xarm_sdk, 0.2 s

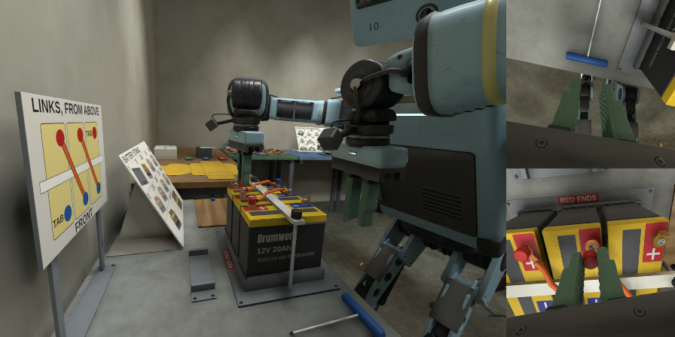R 504 -181 213, 0 0 -100, -2 -100 0, 16. L 416 105 208, -5 0 -100, -16 -99 1, 22. Base. Camera 751 364 352, -44 -88 -19, -90 44 5
right.set_servo_cartesian([503.5, -181.3, 212.6, -180.0, 0.0, -1.4])
right.set_gripper_position(121)
left.set_servo_cartesian([416.1, 105.5, 208.4, 179.3, 2.8, -9.3])
left.set_gripper_position(168)
base.move(0.0, 0.0, 0.0)

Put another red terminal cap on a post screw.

right.set_servo_cartesian([503.5, -181.3, 210.6, -180.0, 0.0, -1.3])
right.set_gripper_position(0)
left.set_servo_cartesian([416.1, 105.5, 208.3, 179.3, 2.9, -9.3])
base.move(0.2, 0.0, 0.0)
